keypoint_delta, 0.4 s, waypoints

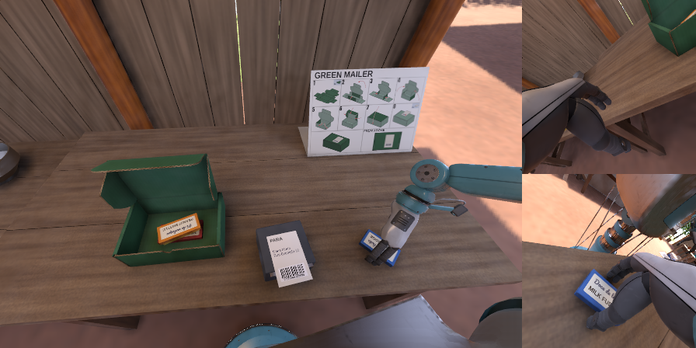R 322 540 205, 0 100 0, -69 0 -72, 79, tips 15 0 125, 21 94 125, 4 93 125. L -497 454 -32, -5 99 13, 39 14 -91, 73, tips 15 -3 125, 21 -91 125, 4 -91 125. Base. Head -15 49. Camera 1334, 0 76 65, 100 0 0

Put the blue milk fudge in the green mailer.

R500501500480499478522500522t500516500i500485500m500486500 L500500500502500496499499504t500500500i500500500m500500500 B500500500 E501500
